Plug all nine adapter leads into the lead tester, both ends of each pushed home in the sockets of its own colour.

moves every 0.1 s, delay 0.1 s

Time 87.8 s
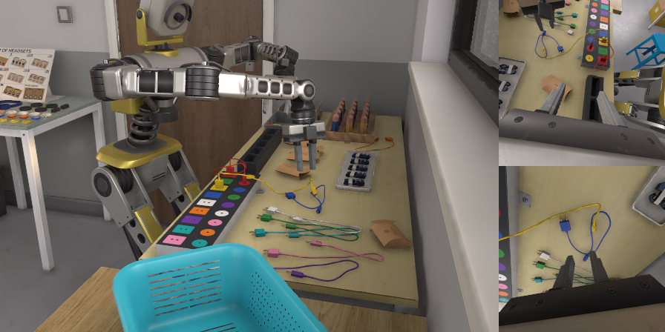C520 R539618566508598480594500535029e472554547 L521594635478574437406500533060e503555737

B488501432
B488501428
B488501427
B488501429
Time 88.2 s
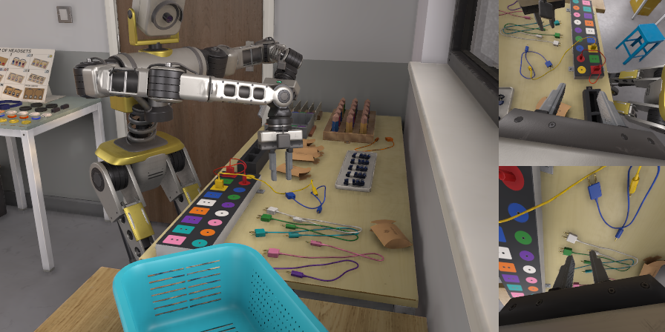C520 R519618548503598479599500515029e451553542 L516594618465574443414500552060e519555723

L500500500 B489500434
B490500442
B492500453
B494501467
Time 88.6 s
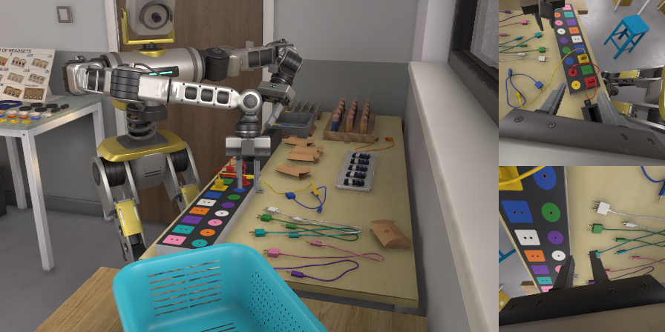C520 R498618534499598479600500496029e429553542 L508594604455574450426500567060e531555705

R501500501 B497500482
L501500501
R501500501
R501500500
